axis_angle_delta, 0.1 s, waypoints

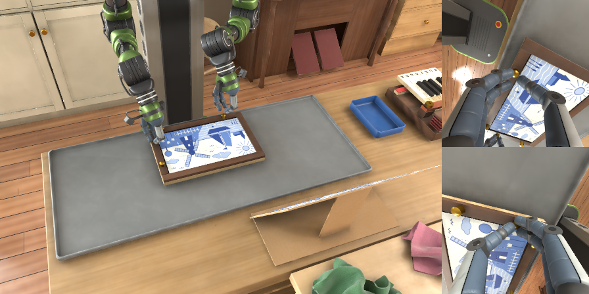R 417 -207 818, 1 0 -100, -94 -33 -1, 0, tips 0 -9 145, 12 7 146, -12 8 146. L 369 53 840, -5 -2 -100, 94 34 -5, 6, tips 0 12 145, 12 -11 146, -12 -12 147. Base. Camera 1275 -333 1704, -63 26 -73, 35 94 4

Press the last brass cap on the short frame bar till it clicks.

right position: -0.1 0.0 0.7; rotation: 0.00 1.00 0.00 1.1; thumb: 0.0 0.0 0.0; index: 0.0 0.0 0.0; middle: 0.0 0.0 0.0
left position: 0.1 0.0 -0.1; rotation: 0.16 -0.99 0.00 0.4; gripper: 0.6; thumb: 0.0 0.0 0.0; index: 0.0 0.0 0.0; middle: 0.0 0.1 -0.1
base: 0.0 0.0 0.0
